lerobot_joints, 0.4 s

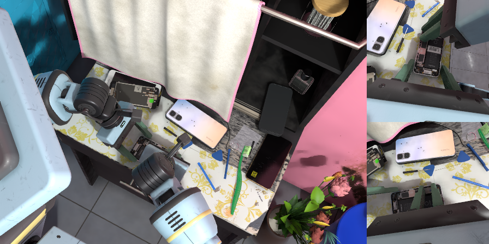R joints 88 68 -64 134 -136 78 67, 493 -290 19, 53 0 -85, -2 -100 -2, 18. L joints 89 -6 -61 85 -122 78 -20, 475 -200 20, -1 -60 -80, -100 4 -1, 66. Torso joints 242. Camera 147 -414 1163, 36 12 -93, 46 -89 7
{"right_j1.pos": 88.2, "right_j2.pos": 68.0, "right_j3.pos": -64.1, "right_j4.pos": 134.3, "right_j5.pos": -135.7, "right_j6.pos": 77.6, "right_j7.pos": 67.0, "right_grip.pos": 16, "left_j1.pos": 89.5, "left_j2.pos": -5.6, "left_j3.pos": -60.9, "left_j4.pos": 84.6, "left_j5.pos": -121.8, "left_j6.pos": 77.7, "left_j7.pos": -20.3, "left_grip.pos": 60, "t1.pos": 241.5}

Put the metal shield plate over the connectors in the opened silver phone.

{"right_j1.pos": 88.2, "right_j2.pos": 68.0, "right_j3.pos": -64.1, "right_j4.pos": 134.3, "right_j5.pos": -135.7, "right_j6.pos": 77.6, "right_j7.pos": 67.0, "right_grip.pos": 30, "left_j1.pos": 89.5, "left_j2.pos": -5.6, "left_j3.pos": -60.9, "left_j4.pos": 84.6, "left_j5.pos": -121.9, "left_j6.pos": 77.7, "left_j7.pos": -20.3, "left_grip.pos": 53, "t1.pos": 241.4}
